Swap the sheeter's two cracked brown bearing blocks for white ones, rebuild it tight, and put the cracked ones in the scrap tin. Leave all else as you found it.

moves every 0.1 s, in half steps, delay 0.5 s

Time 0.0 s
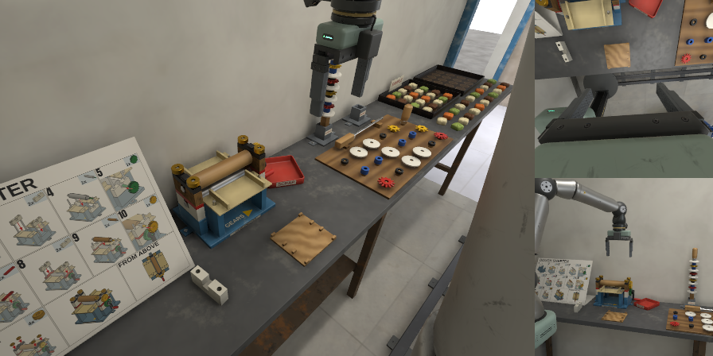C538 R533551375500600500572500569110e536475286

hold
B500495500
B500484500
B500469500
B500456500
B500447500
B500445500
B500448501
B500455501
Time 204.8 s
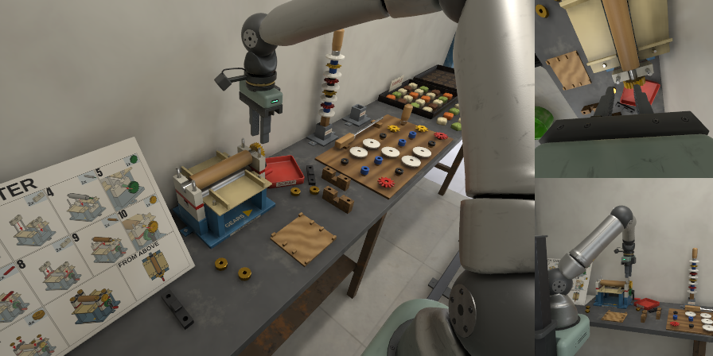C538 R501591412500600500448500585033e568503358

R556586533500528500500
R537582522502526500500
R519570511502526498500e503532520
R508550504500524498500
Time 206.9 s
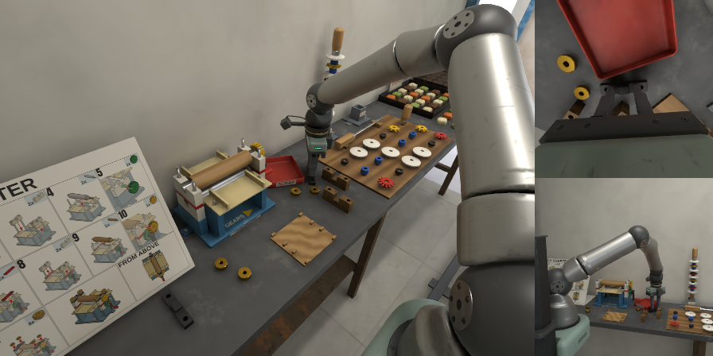C538 R537633434500600500502500600033e579524371

hold
hold
hold
hold
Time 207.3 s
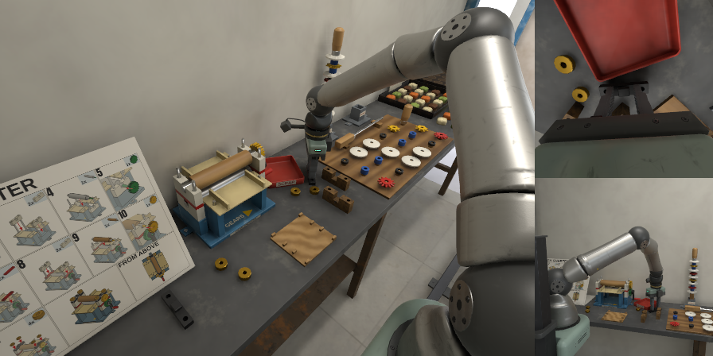C538 R537634434500600500502500600033e579525372

R500490500
R500476500
R500460500
R498448498500498500500
R490430495500490500500
R478416491500480500500e503462476
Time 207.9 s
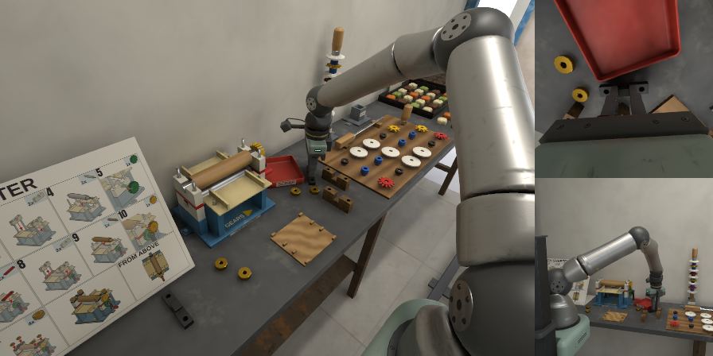C538 R537634434500600500502500600019e579525372

R459410482500472500500e497462476
R439410473500464500500
R424418466500462500500
R414428461500462500500
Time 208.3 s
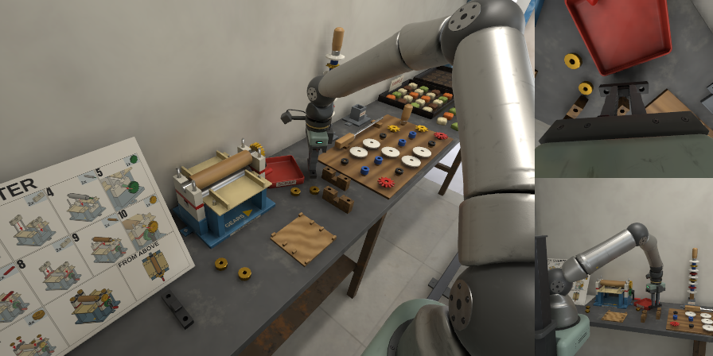C538 R537626433500600500501500600019e579520369

R406438459498460500500
R404448459498460500500
R410460461500462500500e464496500
R418472463500464500500
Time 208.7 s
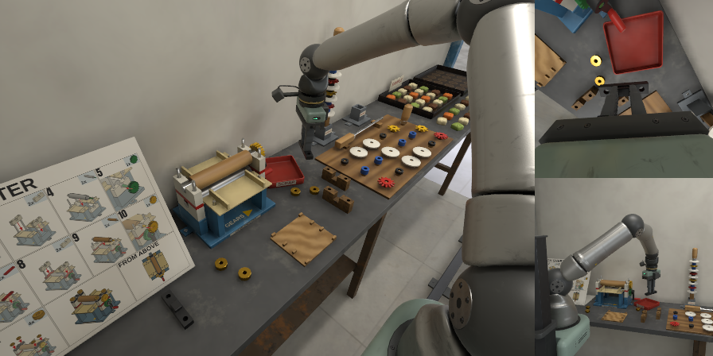C538 R528607429500600500480500598019e578511363

R435490472500468500500
R453504479500476500500
R477510489500488502500
R492510498500496502500
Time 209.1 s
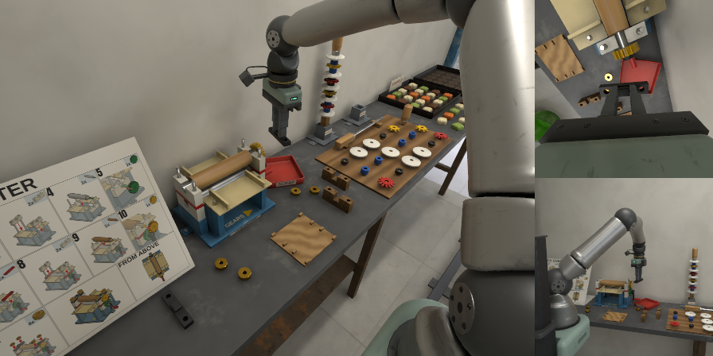C538 R508592420500600500451500587019e570506360

R500508500
hold
R502500500
hold
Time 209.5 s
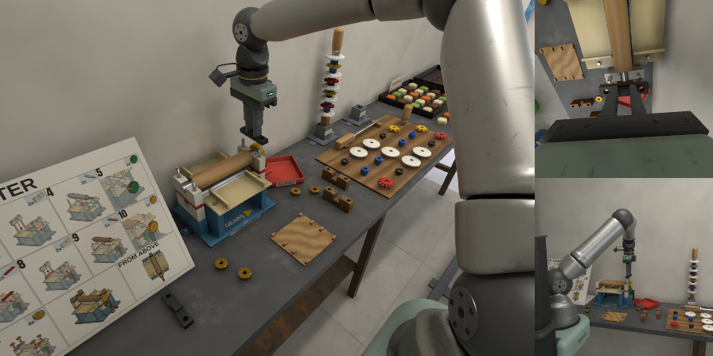C538 R493589413501600500432500573019e563506361

hold
hold
R500504502
R500508502
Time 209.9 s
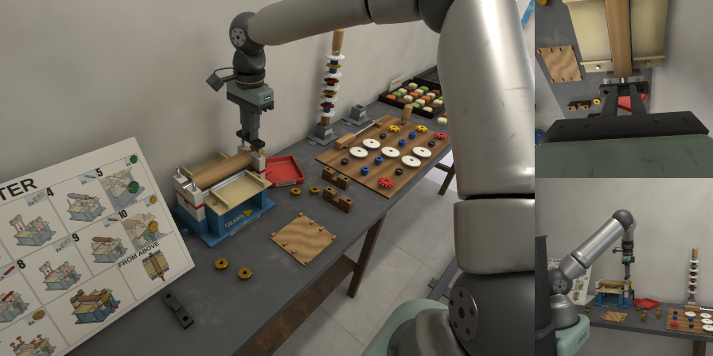C538 R492591413500600500430500572019e563507362

R500512500
R500512500
R500514500
R500514500
R500512500
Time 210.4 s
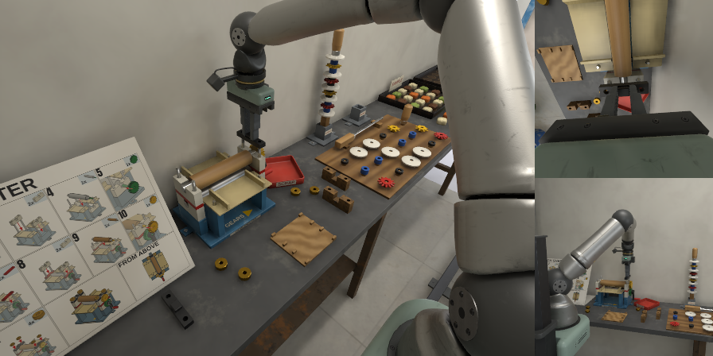C538 R493591413500600500430500572019e563507362

R500512500
R500510498
hold
R500506500
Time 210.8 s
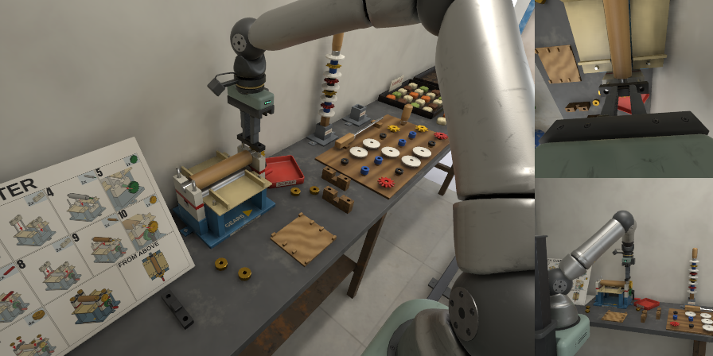C538 R493594413500600500431500572019e563508363

hold
R500500500
hold
hold
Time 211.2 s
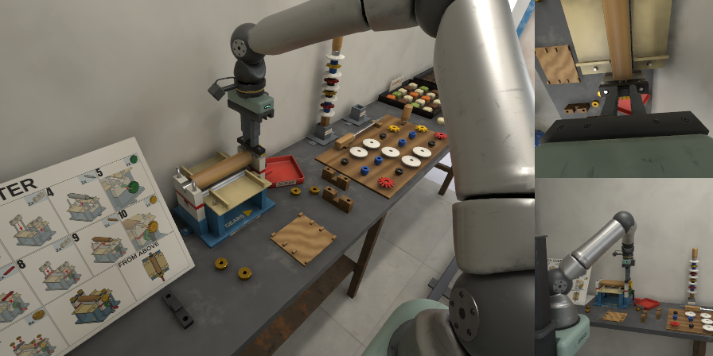C538 R493596413500600500430500572019e563509363

R500506500
R500514500
R500512500
R500506500
hold
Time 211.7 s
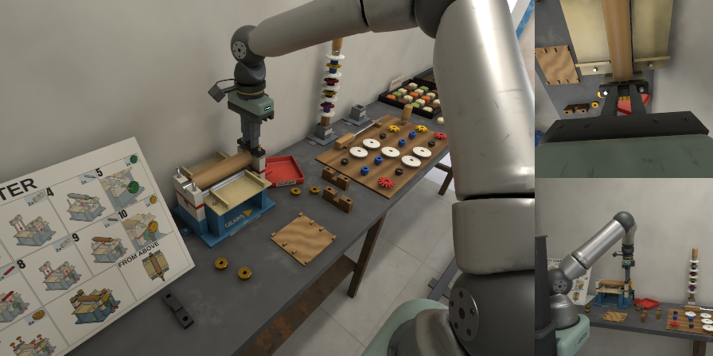C538 R493597413500600500430500572019e563509363

hold
R500502500500500500510
R500502500500500500508
hold
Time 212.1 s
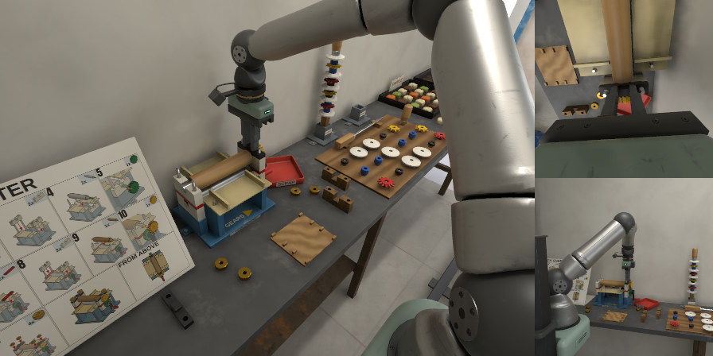C538 R493599413500600500430500572019e562510364

hold
hold
hold
R500492500
R500484500
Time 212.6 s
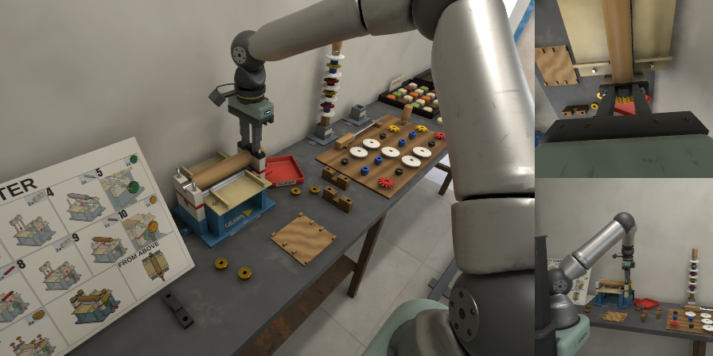C538 R493599413500600500430500572027e562510364

R500472500
R500464496500500500506
R498466470e509476480
R495478438e514466471
R491498407e508458462
R484516387e500458460
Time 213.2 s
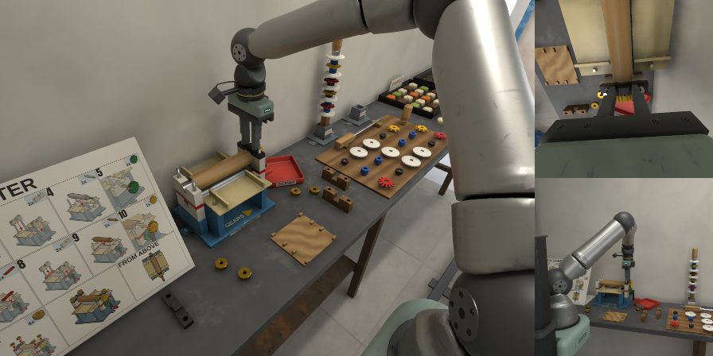C538 R493597413500600500430500572027e562509363

R478528383e492464466
R474534386e482472471
R470538388e471480476
R466542388e463488482
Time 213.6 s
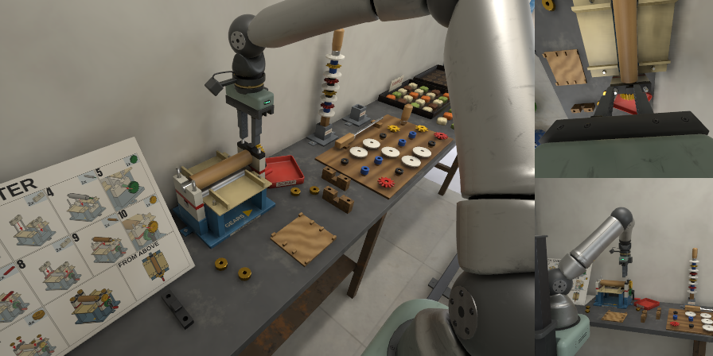C538 R492591406500600500430500572033e564504359

R462544392
R458546396
R452548397
R447550401
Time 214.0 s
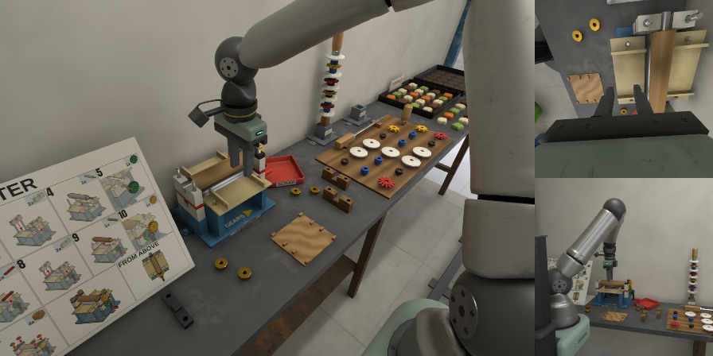C538 R488596381500600501430499572033e562495350

R443552407e418524502
R442550417
R448542433
R457534448
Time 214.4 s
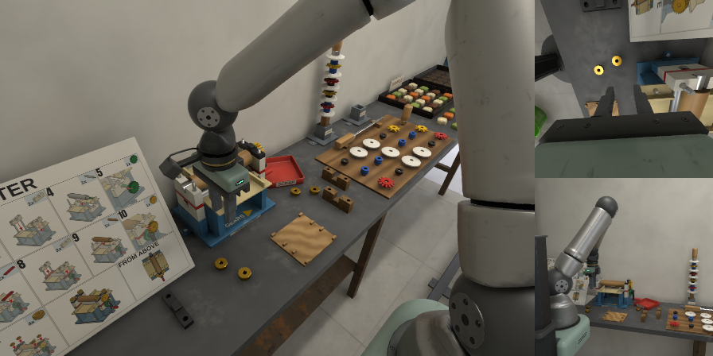C538 R480606356500600500431500572033e552493347

R468524466
R477516479
R489508489
hold
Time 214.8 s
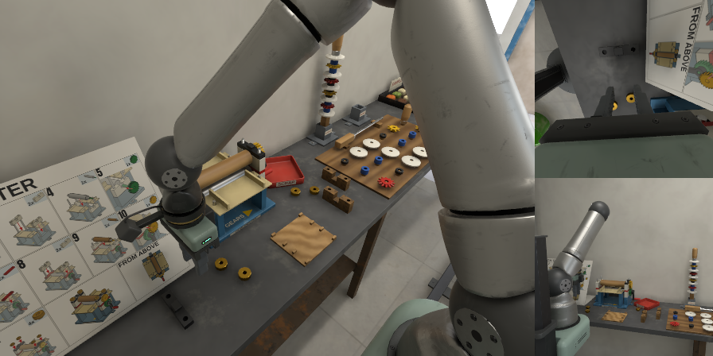C538 R468618335500600500430500572033e534498346

hold
hold
hold
R500508500
